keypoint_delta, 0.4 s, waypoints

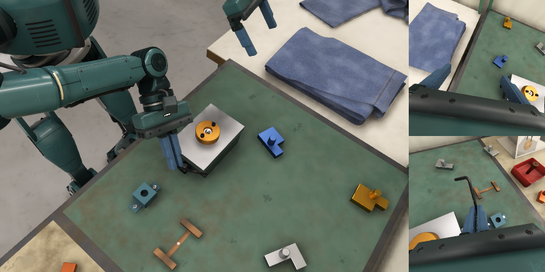R -16 627 332, 28 70 -66, -80 -21 -56, 4. L 182 549 649, 56 76 -32, -50 0 -87, 110. Base. Camera 746, 6 84 54, 100 -7 0

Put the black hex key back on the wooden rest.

R500504433510511522512532543 L500501500502499503497499496 B500501500
